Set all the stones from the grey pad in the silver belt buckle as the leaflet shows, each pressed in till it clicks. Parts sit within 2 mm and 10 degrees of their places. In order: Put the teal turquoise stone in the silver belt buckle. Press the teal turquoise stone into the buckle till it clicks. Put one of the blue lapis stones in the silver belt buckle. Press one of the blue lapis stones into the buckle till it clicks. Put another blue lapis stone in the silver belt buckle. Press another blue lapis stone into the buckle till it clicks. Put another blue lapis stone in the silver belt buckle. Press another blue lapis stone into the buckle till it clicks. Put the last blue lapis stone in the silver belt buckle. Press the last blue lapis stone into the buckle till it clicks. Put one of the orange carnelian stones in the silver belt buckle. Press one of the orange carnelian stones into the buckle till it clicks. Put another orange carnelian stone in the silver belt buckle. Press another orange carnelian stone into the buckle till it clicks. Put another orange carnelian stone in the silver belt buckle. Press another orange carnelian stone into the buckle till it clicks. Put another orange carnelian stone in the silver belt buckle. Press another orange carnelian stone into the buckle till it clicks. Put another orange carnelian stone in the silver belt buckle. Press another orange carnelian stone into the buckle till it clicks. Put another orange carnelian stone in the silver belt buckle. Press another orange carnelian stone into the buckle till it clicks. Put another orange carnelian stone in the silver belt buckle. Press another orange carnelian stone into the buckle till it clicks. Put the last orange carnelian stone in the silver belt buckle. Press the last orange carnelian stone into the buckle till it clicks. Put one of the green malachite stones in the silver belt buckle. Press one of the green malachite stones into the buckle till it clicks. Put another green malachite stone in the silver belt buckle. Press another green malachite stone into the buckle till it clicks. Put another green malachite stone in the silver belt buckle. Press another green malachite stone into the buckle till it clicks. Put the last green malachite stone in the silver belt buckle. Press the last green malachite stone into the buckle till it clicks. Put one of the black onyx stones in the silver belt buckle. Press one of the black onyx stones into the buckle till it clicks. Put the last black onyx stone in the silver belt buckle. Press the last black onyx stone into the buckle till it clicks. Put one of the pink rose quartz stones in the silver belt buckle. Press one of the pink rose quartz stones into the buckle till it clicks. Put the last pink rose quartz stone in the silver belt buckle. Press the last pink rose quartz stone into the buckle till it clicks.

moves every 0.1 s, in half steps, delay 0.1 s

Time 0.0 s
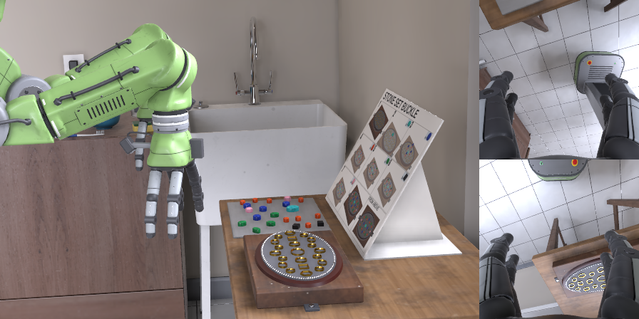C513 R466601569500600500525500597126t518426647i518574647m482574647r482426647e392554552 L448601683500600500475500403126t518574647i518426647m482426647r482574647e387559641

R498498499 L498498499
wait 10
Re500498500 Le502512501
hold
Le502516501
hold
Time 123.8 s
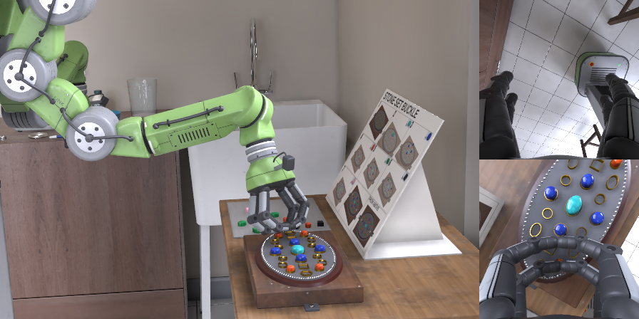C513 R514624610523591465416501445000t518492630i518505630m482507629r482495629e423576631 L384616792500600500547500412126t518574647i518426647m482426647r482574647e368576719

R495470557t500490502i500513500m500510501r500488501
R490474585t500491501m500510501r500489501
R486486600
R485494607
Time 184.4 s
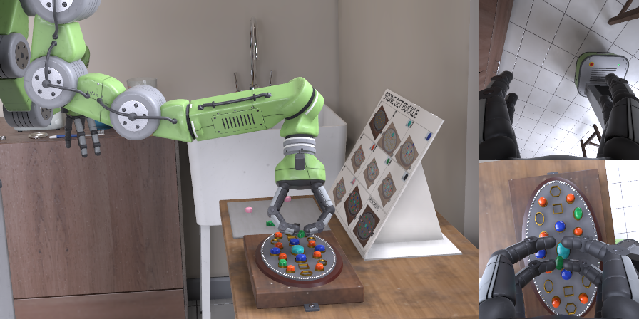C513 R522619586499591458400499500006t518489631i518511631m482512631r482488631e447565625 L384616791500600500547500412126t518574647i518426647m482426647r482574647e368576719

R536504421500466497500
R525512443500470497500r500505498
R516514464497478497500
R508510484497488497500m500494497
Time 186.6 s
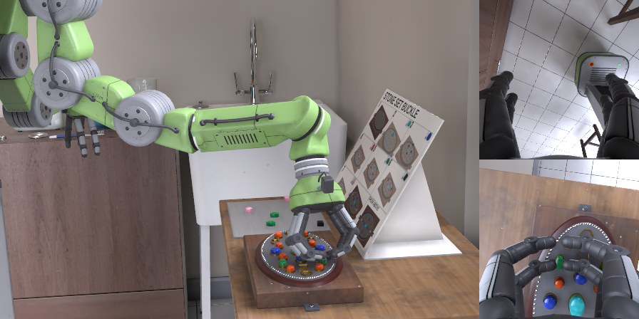C513 R529625573510591459403500478006t518489631i518511631m482512630r482488630e449567620 L384616791500600500547500412126t518574647i518426647m482426647r482574647e368576719

Rm500503498r500496498
Rm500504499r500495499
Rm500505500r500495501
Rm500504502r500496502
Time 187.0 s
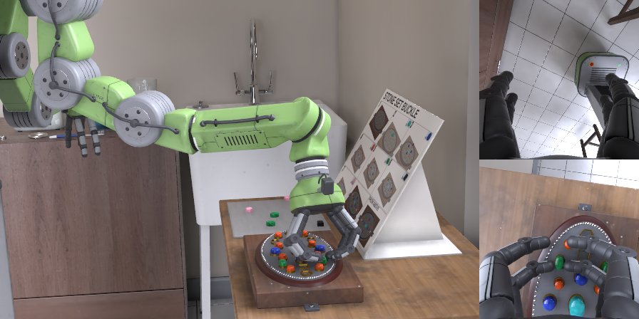C513 R529626573509591459403500478021t518481631i518519631m482515628r482484628e449567620 L384616791500600500547500412126t518574647i518426647m482426647r482574647e368576719

Rm500503502
hold
Rm500501501
R498492499
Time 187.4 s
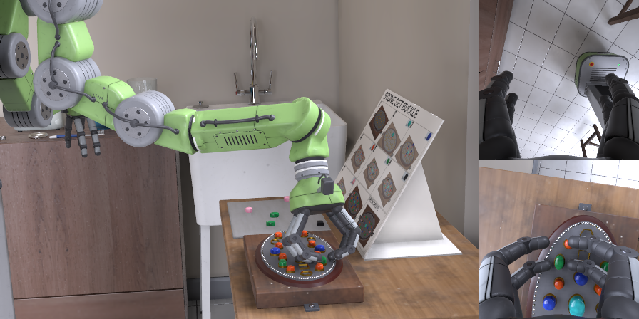C513 R529626573509591459403500478022t518481631i518519631m482519630r482481630e449567620 L384616791500600500547500412126t518574647i518426647m482426647r482574647e368576719

R498484499
R497480500
R497480500
hold
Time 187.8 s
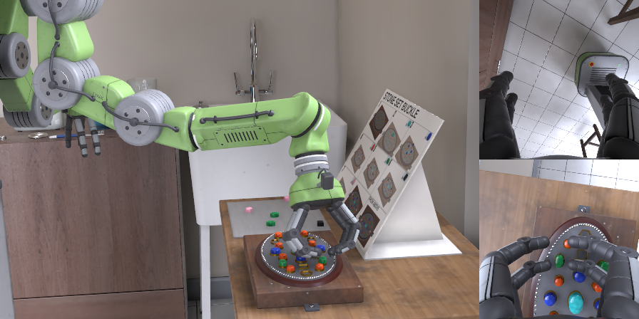C513 R529623573510591459403500478022t518481631i518519631m482519631r482481630e449567620 L384616791500600500547500412126t518574647i518426647m482426647r482574647e368576719

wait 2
Rt500501500i500499500m500499500
R498498499t500506500i500495500m500495500r500504501
R500498497
R500500497i500495500m500495500r500505500
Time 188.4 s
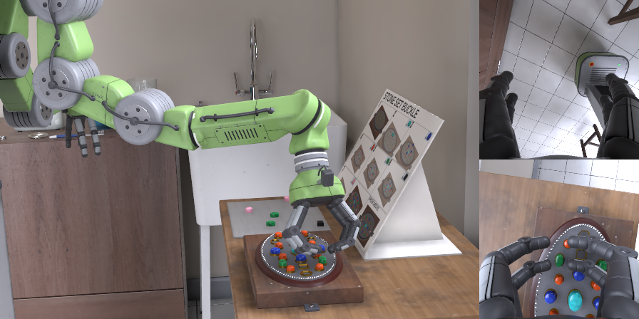C513 R529622572509591459403500478016t518484631i518517631m482516631r482482631e449566620 L384616791500600500547500412126t518574647i518426647m482426647r482574647e368576719

Rt500503500i500495500m500495500r500505500
Rt500503500i500495500m500495500r500505500
Rt500503500i500495500m500495500r500505500
R497500500t500504500i500495500m500495500r500505500
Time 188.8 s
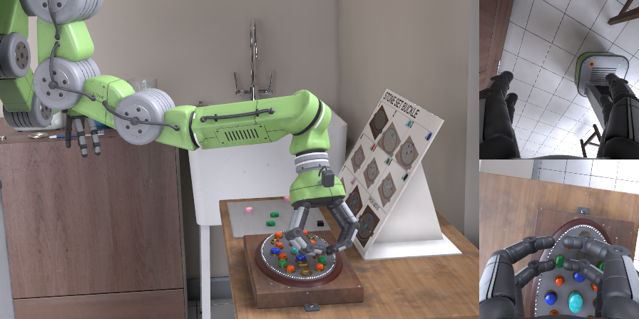C513 R529623572509591459403500478006t518489631i518511631m482511631r482488631e449566620 L384616791500600500547500412126t518574647i518426647m482426647r482574647e368576719

R498502499t500504500i500495500m500495500r500505500
R500510497t500504500i500495500m500495500r500505500
R498518496t500502499i500499499m500499499r500502499
R497526495t500505497i500492495m500492496r500508496
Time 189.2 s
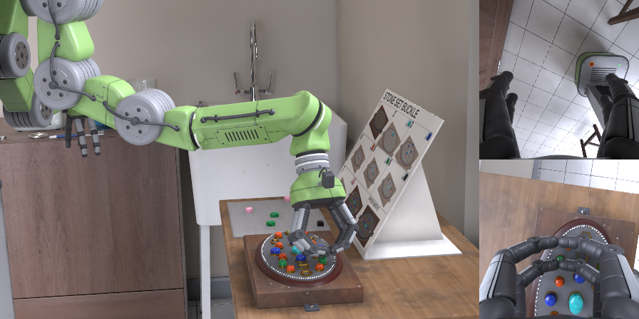C513 R530623572510591459403500478000t518493632i518506632m482506630r482493631e450567620 L384616791500600500547500412126t518574647i518426647m482426647r482574647e368576719

R498534493t500502498i500496498m500496499r500504499
R498532493i500496498r500504500
hold
R497528495
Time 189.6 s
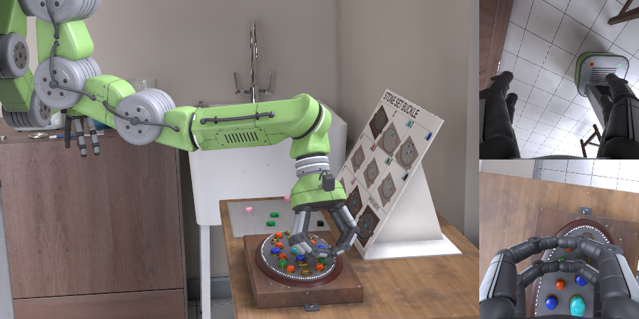C513 R530624572510591459403501478000t518493631i518505631m482506628r482494628e451567619 L383617792500600500547500412126t518574647i518426647m482426647r482574647e368576719

hold
R497526495t500501499i500497498r500503501
R494512498t500498499i500501499m500501502r500499502
R493496505t500492500i500509500m500508503r500492502
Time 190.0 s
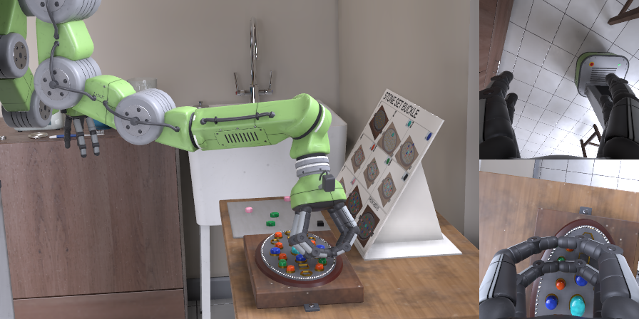C513 R530624572510591460403501478000t518492631i518505630m482506628r482494628e450567620 L384617792500600500547500412126t518574647i518426647m482426647r482574647e368576719

R490480528499494502500t500489501i500513500m500513502r500488502
R487468557497486500500t500491500i500512501m500513502r500488502
R485472585497476500500t500496500i500506501m500507501r500494501
R485484601500470500500i500502500
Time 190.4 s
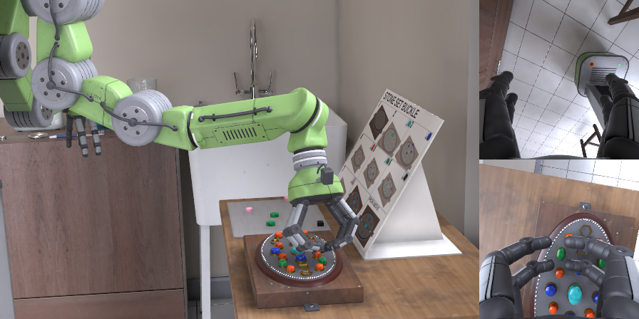C513 R528620579512591459404500471019t518482631i518517631m482518630r482482631e444567624 L385616791500600500547500412126t518574647i518426647m482426647r482574647e368576719

R490494608500468500500
R496500610500468500500
R501502609500466500500
R505500607502466501500
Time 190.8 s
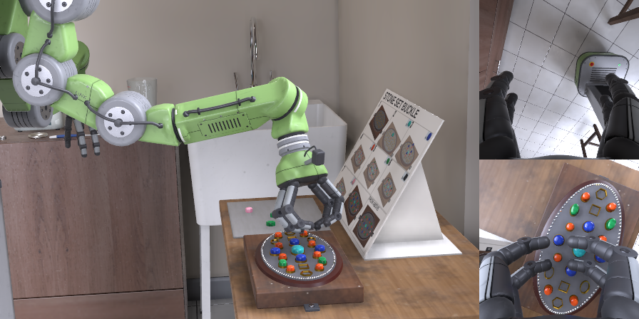C513 R527619602521590463413500451020t518481631i518518630m482519631r482481631e436569630 L384616792500600500547500412126t518574647i518426647m482426647r482574647e368576719

R508500607502466501500
R510500608503466500500
R509500610503466500500
R504500609503466500500
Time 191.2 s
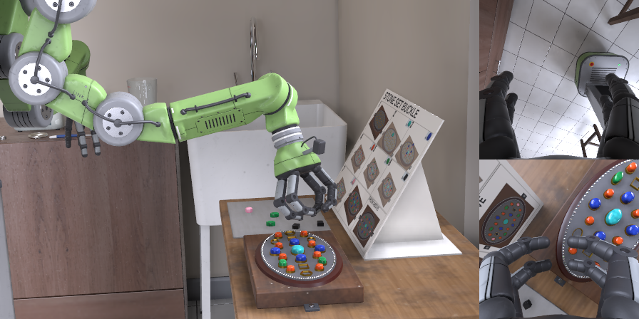C513 R529619624529591469428500431020t518481631i518518630m482519631r482481631e435569634 L384616791500600500547500412126t518574647i518426647m482426647r482574647e368576719

R493500607500468500500
R478504603500468500500
R457512594503466500500
R440522577503466500500
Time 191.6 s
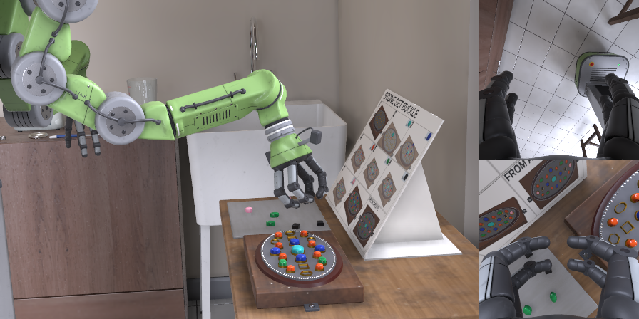C513 R527620647535590476446499416020t518481631i518518630m482519631r482481631e431570637 L384616791500600500547500412126t518574647i518426647m482426647r482574647e368576719

R433532557503466500500
R440540539502468501500
R461542523502474501500
R481536510500480500500
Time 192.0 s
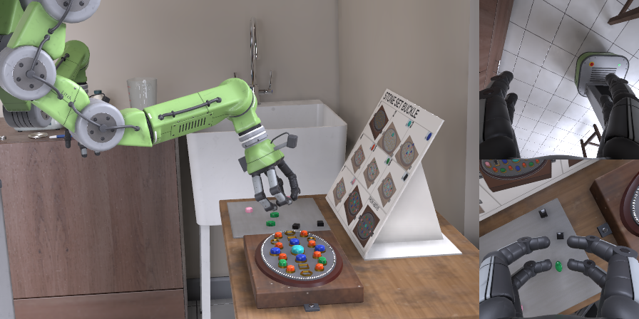C513 R515627658540591485466499406020t518481631i518518630m482519631r482481631e420573634 L384616791500600500547500412126t518574647i518426647m482426647r482574647e368576719

R493520502
R497508500
hold
hold
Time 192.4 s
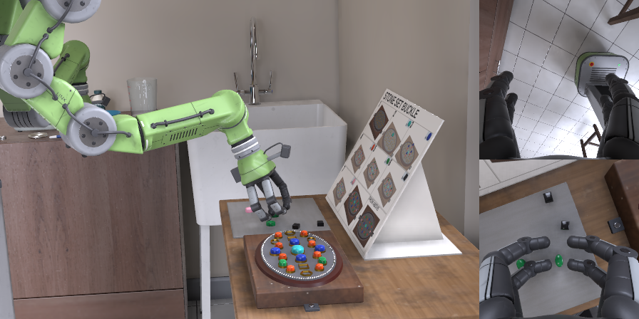C513 R514631659541591488473499404020t518481631i518518630m482519631r482481631e419574633 L384616791500600500547500412126t518574647i518426647m482426647r482574647e368576719

R500508497502498501500
R500518497
R500522497
R500518497
